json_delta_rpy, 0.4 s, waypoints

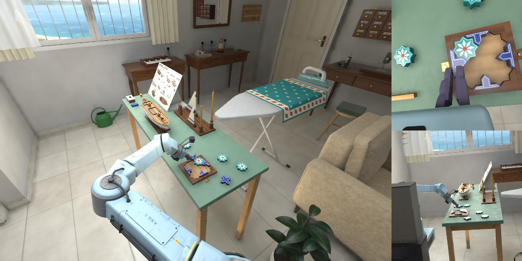R 640 -192 60, 2 -66 -75, -100 -4 1, 7. Base. Camera 16 140 723, 70 -42 -57, -51 -86 0

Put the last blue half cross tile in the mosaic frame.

{"arm": {"position": {"x": 0.0, "y": -0.1, "z": -11.2}, "rotation": {"roll": 0.1, "pitch": 0.0, "yaw": 0.0}, "grip": 0.06}, "base": {"forward": 0.2, "left": 0.0, "turn_left": 0.0}}
